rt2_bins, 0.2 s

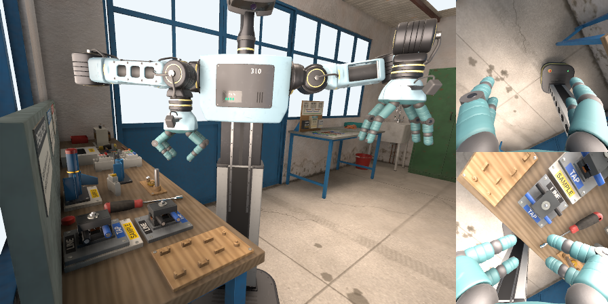R 338 -164 165, 0 0 -100, -4 -100 0, 38, tips 19 -28 112, 19 27 111, -19 27 111, -19 -27 112. L 365 361 253, 0 0 -100, 0 -100 0, 112, tips 19 66 131, 19 -66 131, -19 -66 131, -19 66 131. Base. Camera 922 -12 327, -97 -4 -22, -5 100 3

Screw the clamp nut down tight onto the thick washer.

0 128 128 128 128 128 128 167 128 128 128 128 128 128 128 128 128 128 128 128 128 128 128 128 128 128 0 128 128 128 128 128 128 128 128 128 128 128 128 128 128 128
